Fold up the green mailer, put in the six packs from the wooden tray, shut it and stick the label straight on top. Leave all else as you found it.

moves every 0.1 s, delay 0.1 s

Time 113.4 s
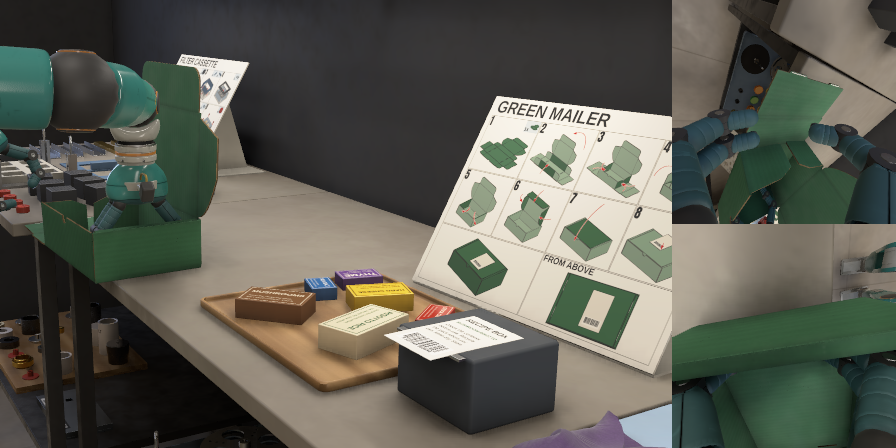C514 R430592585500600500410500456073t500456645i512546646m488546646e430524511 L367583647557580518547450573045t500531630i512469631m488470630e269502651

L496526511
L502526503501500499500
L503526502
L502519502
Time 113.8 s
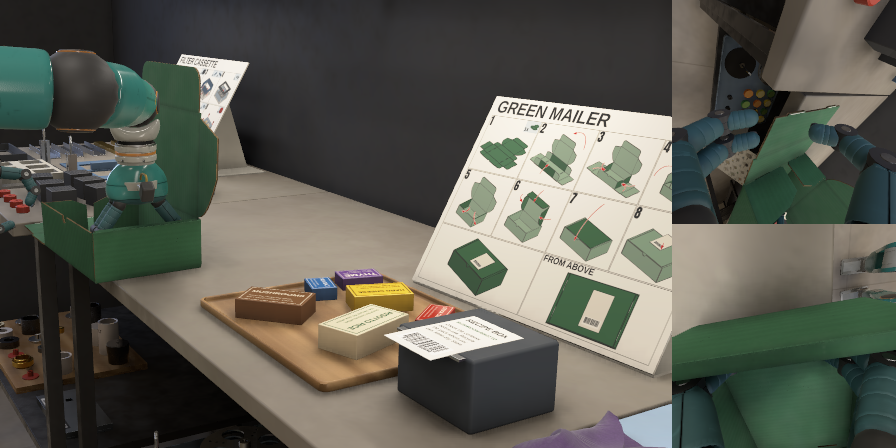C514 R430592585500600500410500456073t500456645i512546646m488546646e430524511 L364592654565574520546441566045t500531630i512469631m488470630e267506652

hold
hold
hold
hold
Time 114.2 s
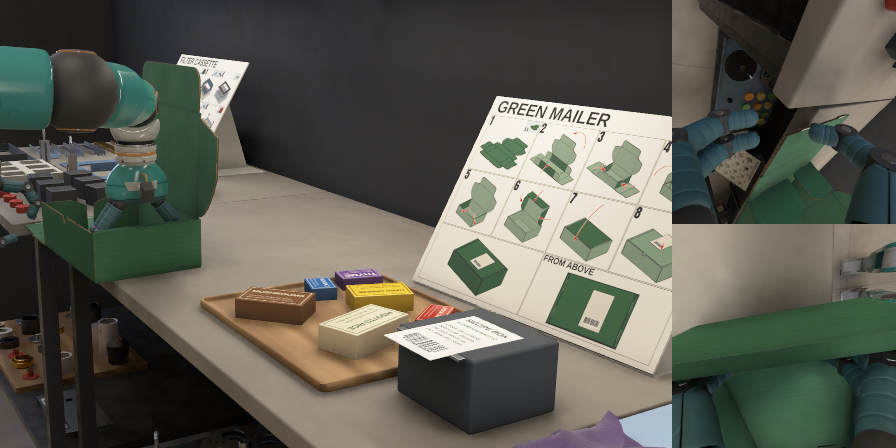C514 R430592585500600500410500456073t500456645i512546646m488546646e430524511 L364598654565573520546441566045t500531630i512469631m488470630e269509653

hold
L501500500
hold
L501500501
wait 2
L509501506
L518501511500501500500
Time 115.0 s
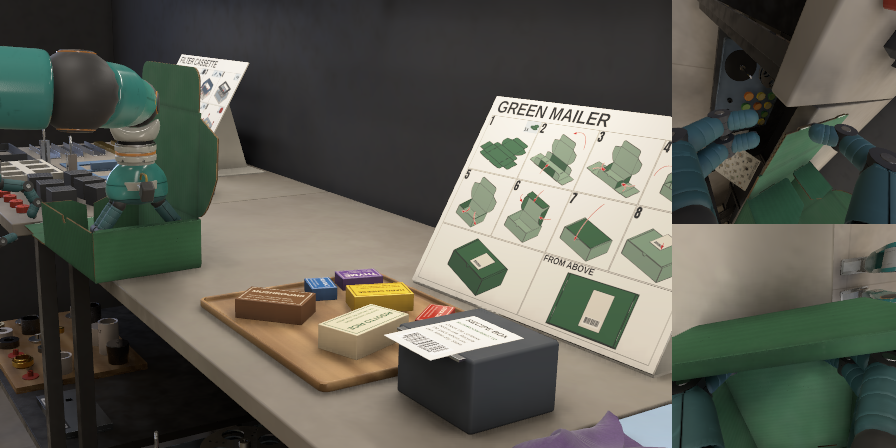C514 R430592585500600500410500456073t500456645i512546646m488546646e430524511 L365598654565573520546441566045t500531630i512469631m488470630e269509653

L521501512
L519498512
L512486509497502500500
L506473504493503499500
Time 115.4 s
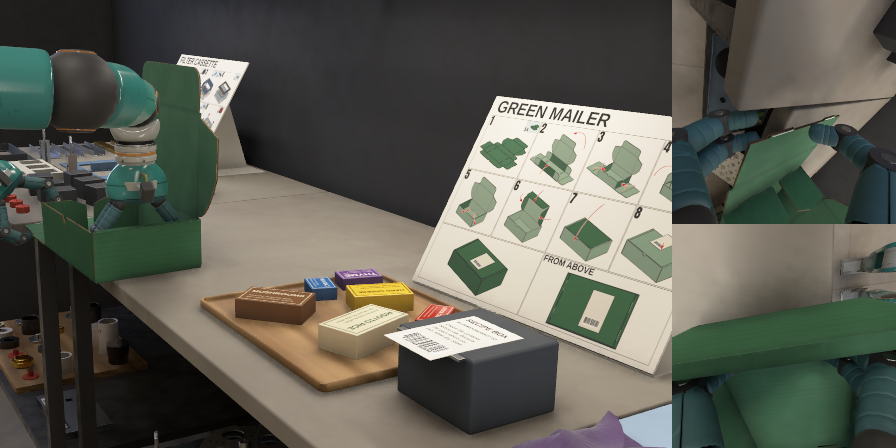C514 R430592585500600500410500456073t500456645i512546646m488546646e430524511 L372597659565573520546441566045t500531630i512469631m488470630e275511654

L505466501493505498500
L507467498494506498500
L509472496494506498500
L510477494493507498500
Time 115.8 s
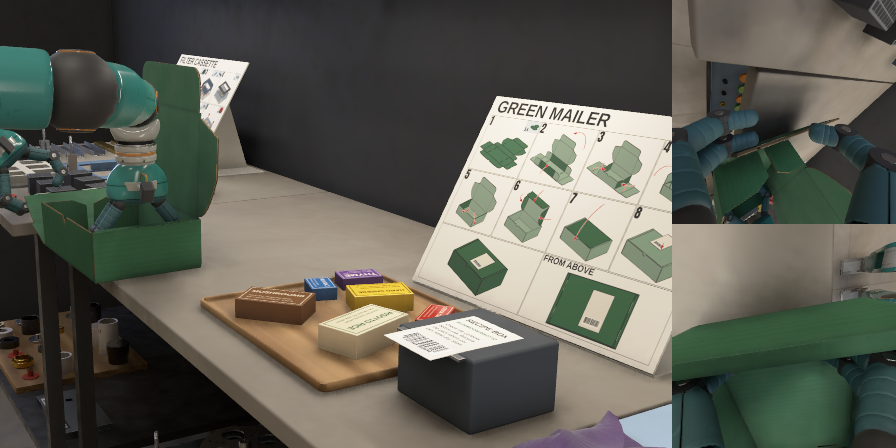C514 R430592585500600500410500456073t500456645i512546646m488546646e430524511 L375582659568573507550446568045t500531630i512469631m488469631e272502652

L511478493492507499500
L515477488489507501500
L519477482487506505500
L521479477486504510500
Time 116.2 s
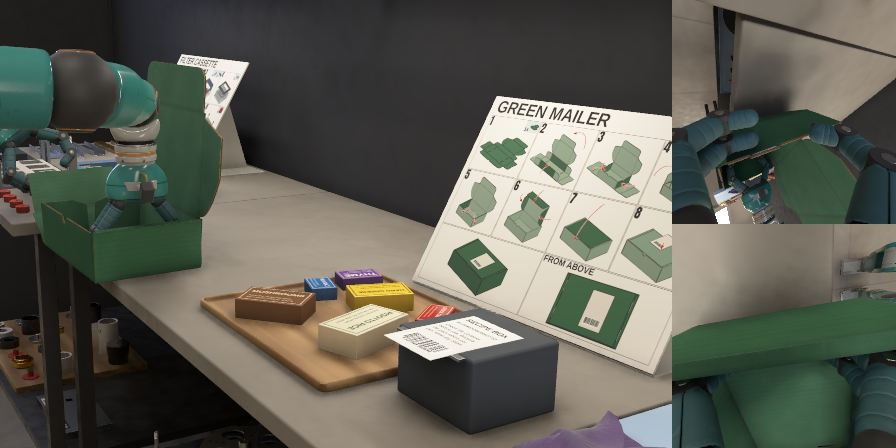C514 R430592585500600500410500456073t500456645i512546646m488546646e430524511 L380572655568572491556455569045t500531630i512469631m488469631e273499652

L522483475486502513500m500502500
L523489474487502514500
L523494476488500513500
L518499485489492513500
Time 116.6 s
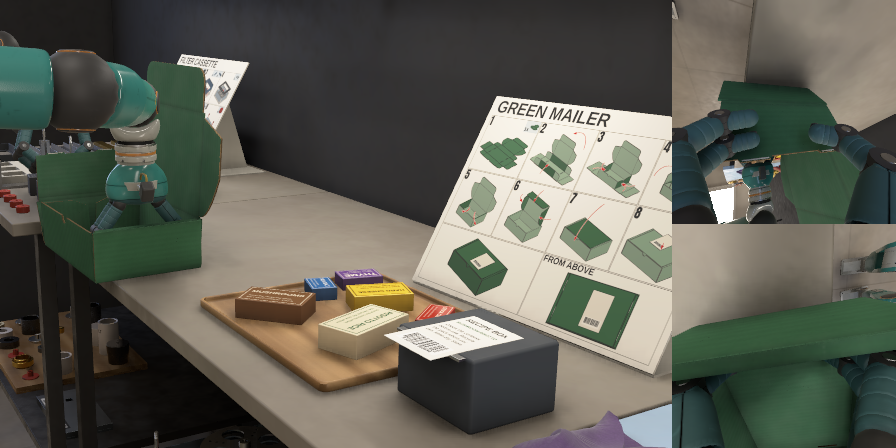C514 R430592585500600500410500456073t500456645i512546646m488546646e430524511 L389565643553580473565481573045t500531630i512469631m488470631e285498654

L512504494490484514500
L510506499491480514500
L509506501492478514500m500500499
L509506501492478514500
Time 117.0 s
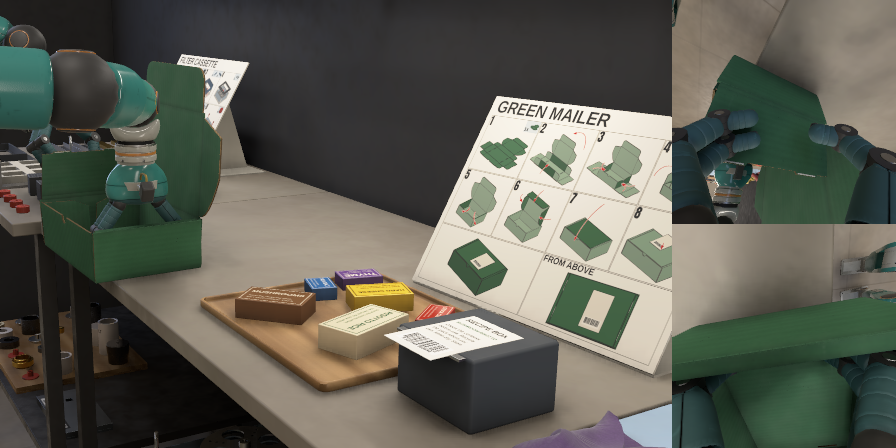C514 R430592585500600500410500456073t500456645i512546646m488546646e430524511 L394567640543586472547506588044t500531630i512469631m488470631e297497654

L509507501491478514500m500499500
L509506501491479514500m500499500
L509506502492479514500e524495495
L509506502492478514500m500499500
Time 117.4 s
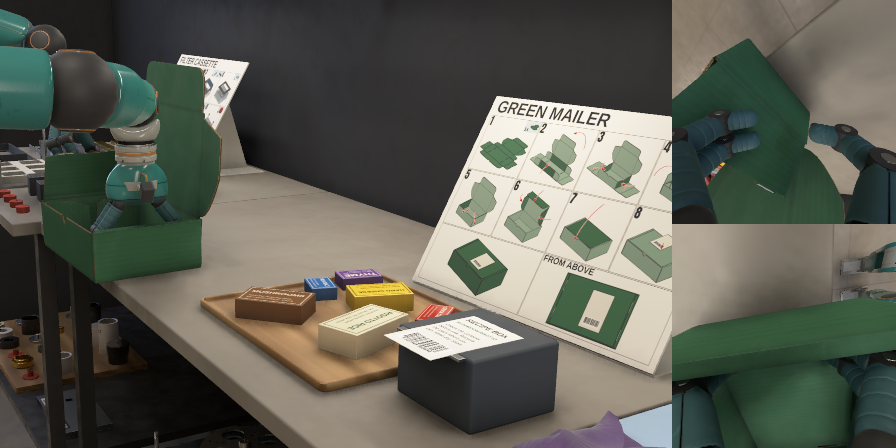C514 R430592585500600500410500456073t500456645i512546646m488546646e430524511 L398569640533590472513525596045t500531630i512469631m488470630e306496653

L508505501493480512500
L505504500496489508500
Lm500499501
Lm500498501
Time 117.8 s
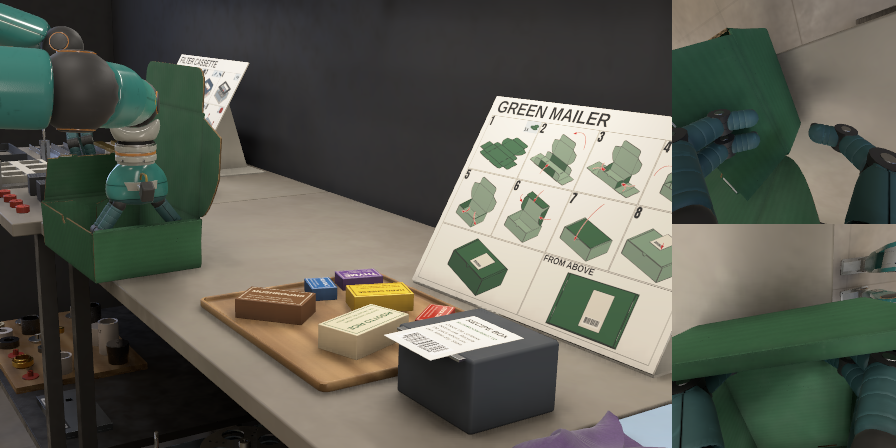C514 R430592585500600500410500456073t500456645i512546646m488546646e430524511 L400571640526592471487533594045t500531630i512469631m488470630e314495651

L501501501500500500500
Lt500501500m500499500
Lt500506506i500494506m500496504
Lt500516513i500480514m500480514
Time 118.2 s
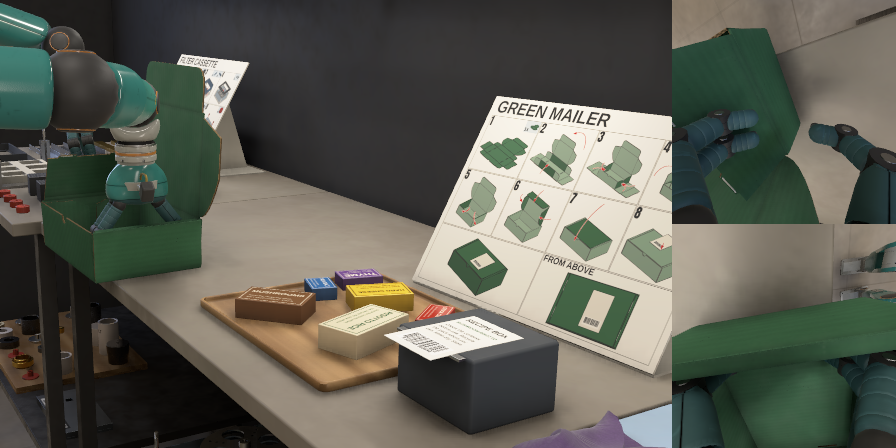C514 R430592585500600500410500456073t500456645i512546646m488546646e430524511 L400571641526592471487533593045t500531630i512469631m488469631e314495651

Lt500530516i500471515m500469516
Lt500534510i500469509m500466511
L502501499500500500500
Lt500514499i500490500
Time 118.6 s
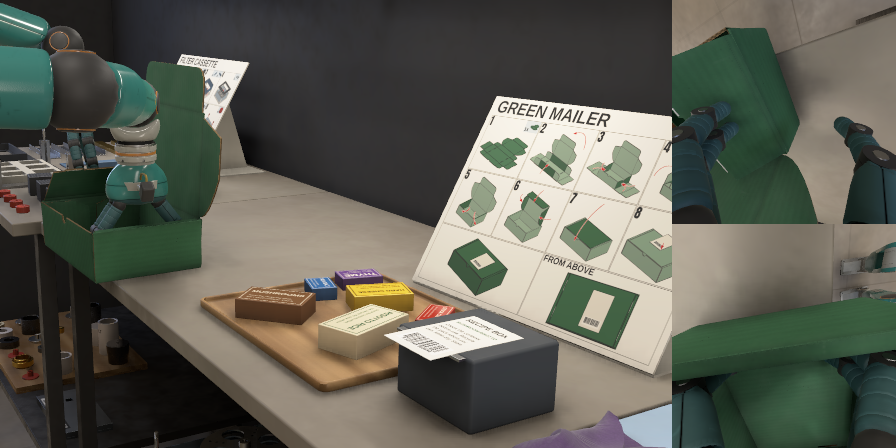C514 R430592585500600500410500456073t500456645i512546646m488546646e430524511 L400571641526592471487533593113t500566647i512435647m488439648e314495651

L501502499i500494499m500487497
Lm500489497
Lm500490497
L502502500500499501500t500496500i500501500m500500499
